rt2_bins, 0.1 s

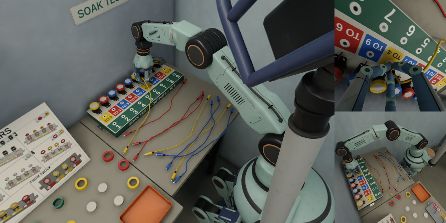R 622 -55 62, -3 16 -99, -2 99 16, 4, tips 0 -7 145, 10 7 145, -9 7 145. Base. Camera 0 489 781, 43 -49 -76, -77 -64 -3

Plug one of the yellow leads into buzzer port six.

0 128 128 128 119 126 128 211 128 131 125 130 127 130 126 127 129 128 128 128
